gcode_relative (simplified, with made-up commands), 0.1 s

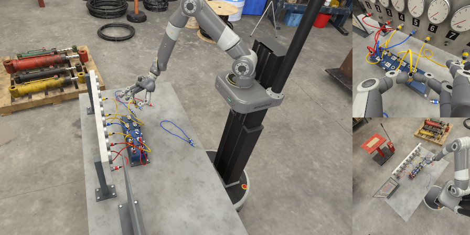R 591 -210 1038, 65 34 -68, 45 -89 -2, 8, tips 0 -18 158, 30 95 176, 0 13 161, -30 95 176. Base. Camera 836 868 1989, -32 -65 -69, -93 37 8

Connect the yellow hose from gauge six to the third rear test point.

G91 G1 X15.4 Y10.5 Z-11.0 A1.2 B-2.4 C-0.1 S0.0
